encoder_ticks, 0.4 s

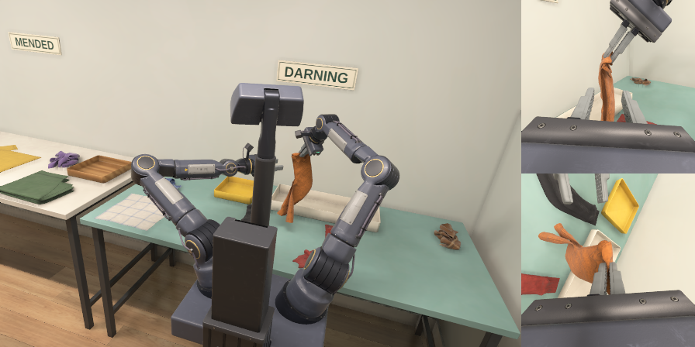R joints 1 27 47 70 -35 64 -89, 556 -20 395, 49 41 -77, 59 49 64, 5. L joints 67 41 96 120 140 2 153, 492 70 349, 64 -77 -3, -76 -63 -16, 44. Torso joints 456. Base. Camera -789 -181 861, 89 22 -40, 28 -96 8
2063,2354,2586,2842,1654,2780,1031,5,2806,2518,3137,3413,3639,2066,3794,44,456,0,0,2048

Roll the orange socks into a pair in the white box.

2062,2354,2586,2842,1653,2780,1030,5,2839,2530,3184,3416,3692,2052,3847,44,456,0,0,2048
